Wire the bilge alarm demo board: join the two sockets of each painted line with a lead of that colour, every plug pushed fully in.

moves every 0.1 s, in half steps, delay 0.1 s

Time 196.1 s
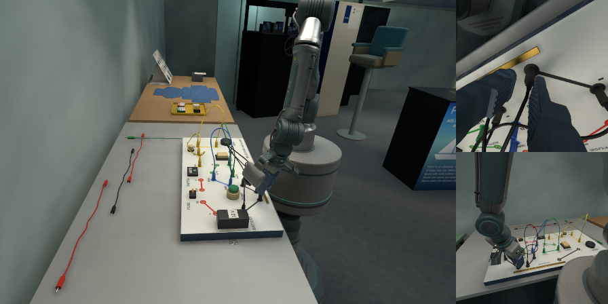C525 R539636463480597517436500423020e567490495

R544400469486500484535
R548392465484500480500
R548390463484500480500
R542390467482496484500
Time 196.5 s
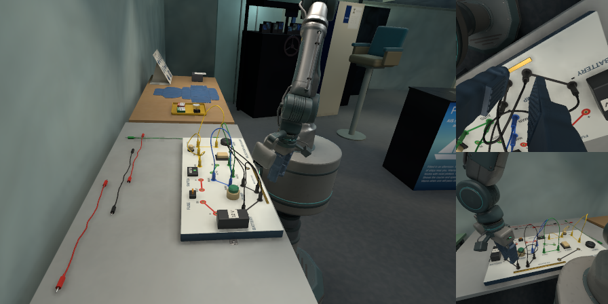C525 R547617456490599508436500423039e574482512

R530394478480492492500
R506416502484488500500
R480444526492486508500
R451474547500484510500
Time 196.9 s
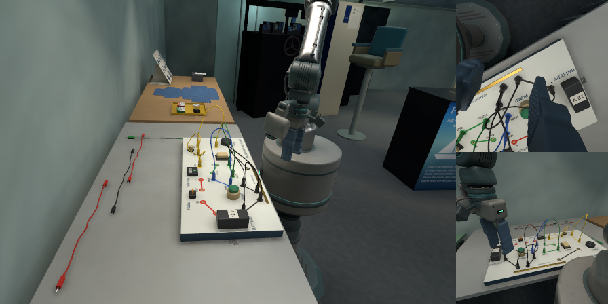C525 R553596452496600495441493420055e580478530

R431492565508484512475
R419502581514482512500
R413506587518480514500
R411506591522478512500
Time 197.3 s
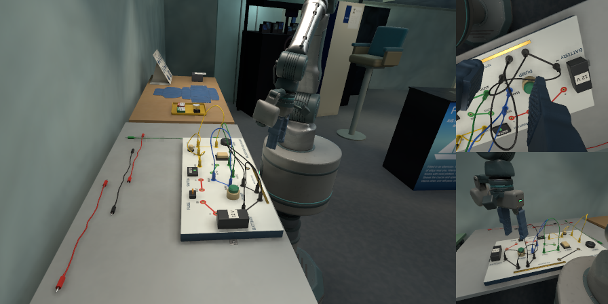C525 R540593464489599497452492413052e582477538

R411504591524476512500
R411500591524474512500
R413498591526474510500
R413498593530472506500
